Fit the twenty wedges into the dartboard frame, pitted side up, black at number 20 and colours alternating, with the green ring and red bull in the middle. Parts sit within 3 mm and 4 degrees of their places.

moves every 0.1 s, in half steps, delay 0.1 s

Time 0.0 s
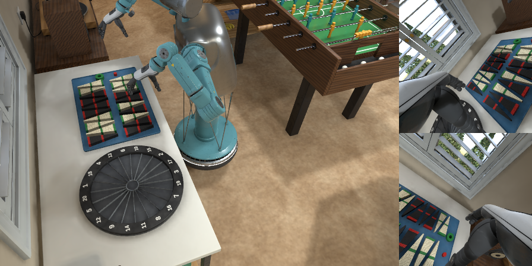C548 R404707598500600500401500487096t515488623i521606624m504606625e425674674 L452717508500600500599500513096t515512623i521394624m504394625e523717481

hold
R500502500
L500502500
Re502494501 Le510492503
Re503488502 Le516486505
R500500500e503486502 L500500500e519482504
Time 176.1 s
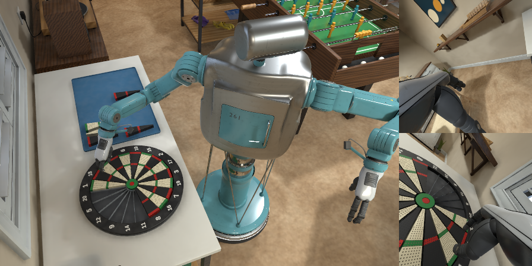C548 R414765447489599503466499406022t515520624i515573626m506543571e466732525 L634717376500600500530500595096t515512623i521394624m504394625e692686449

R492502638500578497500t500501500
R492502638500578497500m500501501
R492502638500576497500
R494502640500576497500
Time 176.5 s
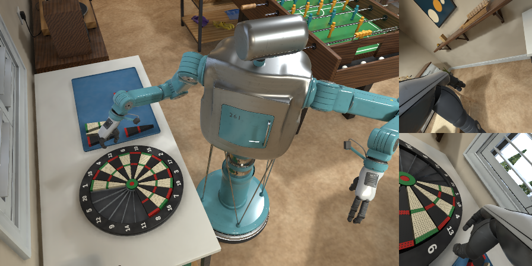C548 R413765476494600506421499439022t515521624i515573626m506543573e486736534 L634717376500600500530500595096t515512623i521394624m504394625e692686449

R494502640498578499500
R495502638498578499500
R494502637498578499500
R492502638497576500500
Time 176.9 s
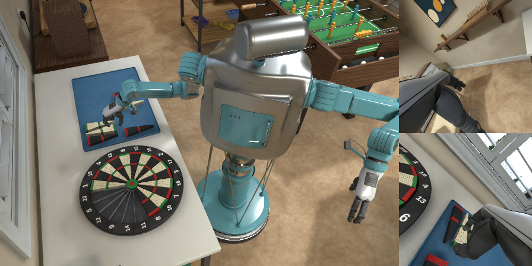C548 R412765505499600506401500490022t515521624i515573626m506544574e499737535 L634717376500600500530500595096t515512623i521394624m504394625e692686449

R494504640497576500500
R495504638497578500500
R494502637499578502500
R494502637499576502500
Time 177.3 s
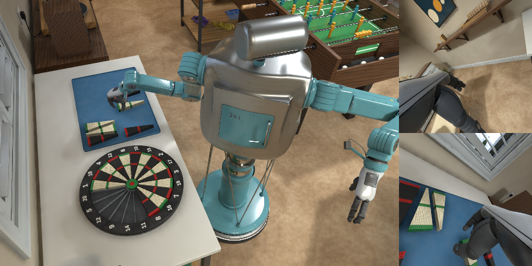C548 R411765534502600502410500544022t515521624i515573626m506544574e501739533 L634717376500600500530500595096t515512623i521394624m504394625e692686449

R495504635499576502500
R496508626499572502500
R497522602499558502500
R495536574502542501500
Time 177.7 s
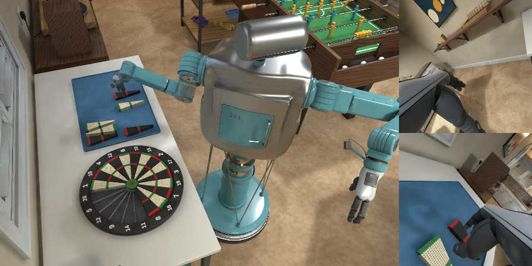C548 R411766562501600500446501584022t515521624i515573626m506544574e493739532 L634717376500600500530500595096t515512623i521394624m504394625e692686449

R496540539502522501500
R499536512
R500522500
R500510497
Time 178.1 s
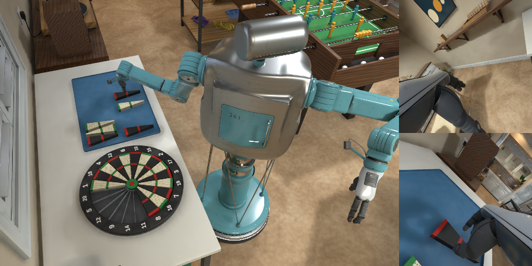C548 R410773573500600499463500593022t515521624i515573626m506544574e489738531 L634717376500600500530500595096t515512623i521394624m504394625e692686449

hold
hold
R500500500
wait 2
R498518499
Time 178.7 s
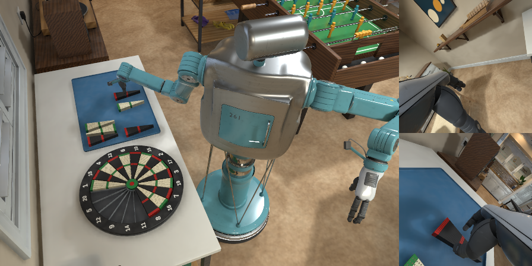C548 R410774572500600500463500593022t515521624i515573626m506544574e490739531 L634717376500600500530500595096t515512623i521394624m504394625e692686449

R495532496
R497526498
hold
hold
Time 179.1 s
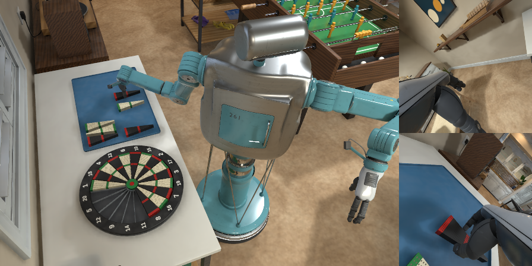C548 R410778572500600500463500593022t515521624i515573626m506544574e489739530 L634717376500600500530500595096t515512623i521394624m504394625e692686449

hold
Rt500504500i500494500
hold
R498502499t500504500i500494500
Rt500502500i501496499
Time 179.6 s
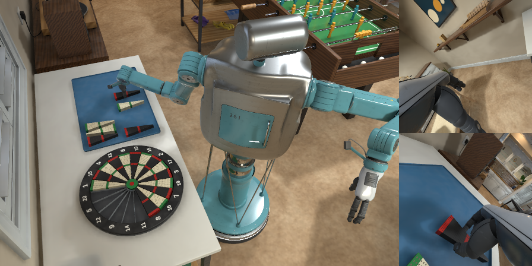C548 R410778572500600500463500593018t515523624i515570626m506544574e489739530 L634717376500600500530500595096t515512623i521394624m504394625e692686449

Rt500506499i501493498m500500498
Rt500509498i501490497m500500497
Rm500500497
Rt501510498m500500497
Rm500500497
Rm500500497
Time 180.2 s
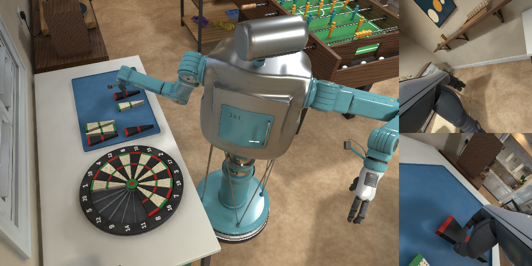C548 R410779572500600500463500593017t515524624i515568625m506544570e489739530 L634717376500600500530500595096t515512623i521394624m504394625e692686449

hold
Rm500500497
hold
Rm500500497
R502492501
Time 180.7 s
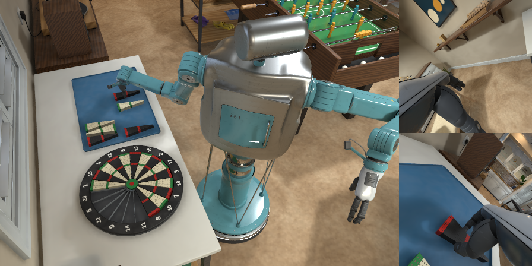C548 R410779572500600500463500593017t515524624i515568625m507544566e489739530 L634717376500600500530500595096t515512623i521394624m504394625e692686449

R501478498m500501498
R502454491
R501428476500496500500e498490513
R503420442500488500500e501496508
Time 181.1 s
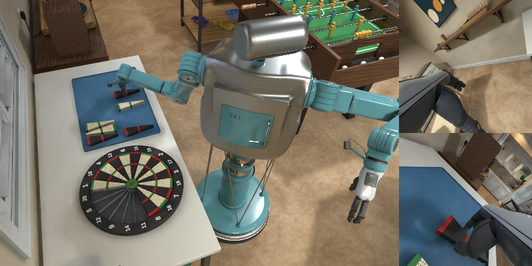C548 R410774571500600500463500593017t515524624i515568625m507545564e489739530 L634717376500600500530500595096t515512623i521394624m504394625e692686449

R505430402501480498500e506506492
R509446373501474498500e507514480
R512454362498472499500e503514475
R514462359498472499500e496514472
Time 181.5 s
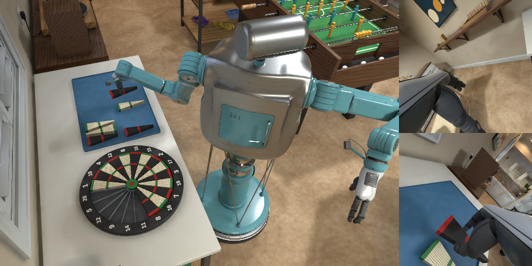C548 R411759553499600501451499587017t515524624i515568625m507545563e490740529 L634717376500600500530500595096t515512623i521394624m504394625e692686449

R514464359498472499500e487512471
R516468363498472499500e481510471
R517472373498474499500
R517478379498474499500e481524421
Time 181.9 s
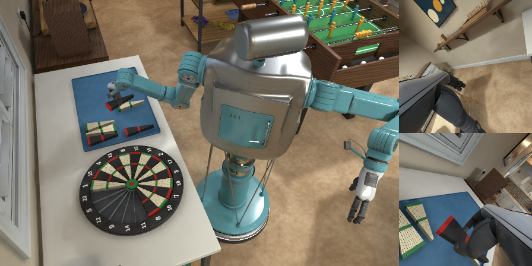C548 R414751524499600501435499576017t515524624i515568625m507545563e489742524 L634717376500600500530500595096t515512623i521394624m504394625e692686449

R518482374498472499500e492538360
R522486365500472497500e503532344
R526490360500472497500e512516372
R526496363500472500500e516506407
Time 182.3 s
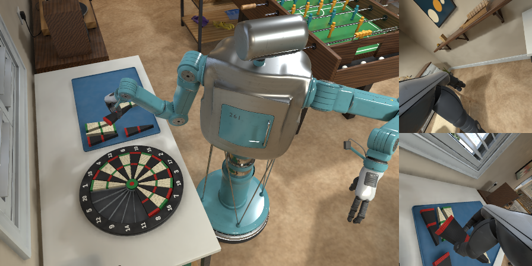C548 R417747498500600500421500562017t515524624i515568625m507545563e487748500 L634717376500600500530500595096t515512623i521394624m504394625e692686449

R528502364500472500500
R531508364498472499500
R534514363498470499500
R535520364498470499500
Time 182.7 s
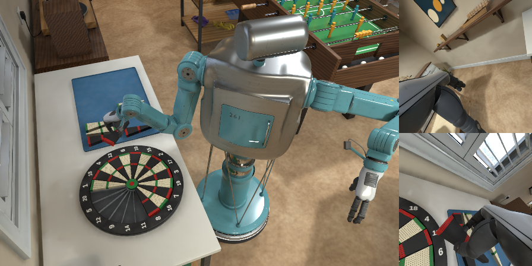C548 R423747469500600501410500544017t515524624i515568625m507545563e490749484 L634717376500600500530500595096t515512623i521394624m504394625e692686449

R537526366498472499500e524496461
R538532367497472500500e523494465
R540534368497472500500e514494471
R543538368498472499500e504494471
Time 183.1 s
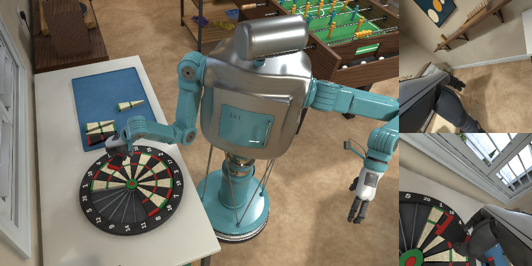C548 R430752440500600501403500525017t515524624i515568625m507545563e495748475 L634717376500600500530500595096t515512623i521394624m504394625e692686449

R543542370498472499500e497492470
R544544373498472499500e485490474
R540544388498474499500e487488473
R531542411498480499500e499490474
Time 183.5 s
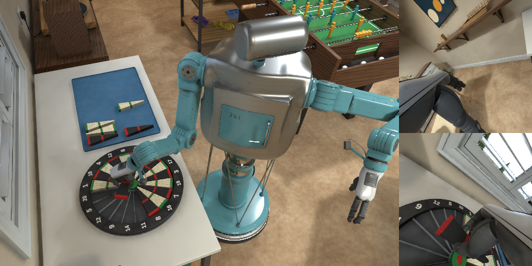C548 R440761412500600501400500505017t515524624i515568625m507545563e494746468 L634717376500600500530500595096t515512623i521394624m504394625e692686449

R519540447497488500500e504496488
R508534479e495502506
R500520497e492504511
R499508502498500499500
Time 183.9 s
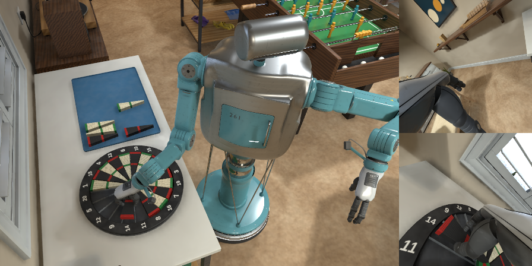C548 R444769399499600501400499495017t515524624i515568625m507545563e494745465 L634717376500600500530500595096t515512623i521394624m504394625e692686449

hold
hold
hold
hold
R500500500498500499500
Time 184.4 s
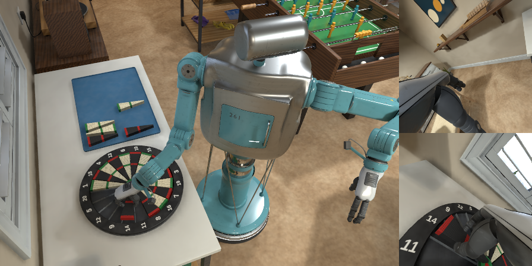C548 R444770399500600500400500495017t515524624i515568625m507545563e493745466 L634717376500600500530500595096t515512623i521394624m504394625e692686449

R498506499493498500500
R498512499488496499500e492506524
R499518502490498500500e485506527
R499520502493500500500e486506522
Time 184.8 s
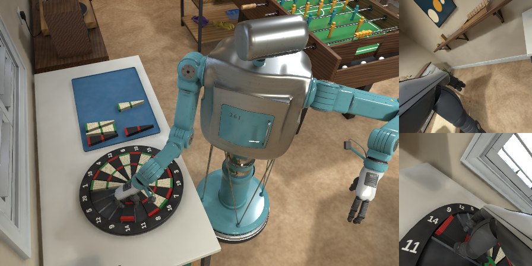C548 R444771399500600495400500493017t515524624i515568625m507545563e493746468 L634717376500600500530500595096t515512623i521394624m504394625e692686449

R500516503e487504515
R500510503503500500500e484500508
R501512498509500502500e482494497
R500516497512500501500e481492489
